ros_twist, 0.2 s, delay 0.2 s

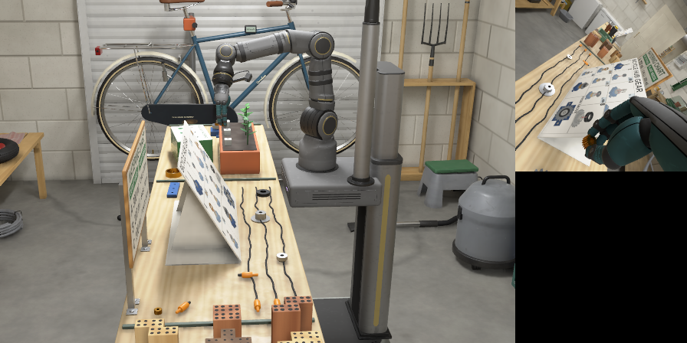R 388 151 242, 0 1 -100, 23 97 1, 6, tips 11 27 104, 21 48 106, 6 44 105. Base. Camera 404 2038 766, -6 -94 -34, -100 6 0

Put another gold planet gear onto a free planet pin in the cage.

twist: {linear: {x: 0.001, y: 0.002, z: -0.001}, angular: {x: 0.00, y: 0.00, z: 0.00}}
gripper: {position: 0.000}
thumb: {thumb_x: 0.000, thumb_y: -0.014, thumb_z: 0.004}
index: {index_x: -0.002, index_y: 0.008, index_z: 0.004}
middle: {middle_x: 0.001, middle_y: 0.005, middle_z: -0.004}
cmd_vel: {linear: {x: 0.000, y: 0.000}, angular: {z: 0.00}}
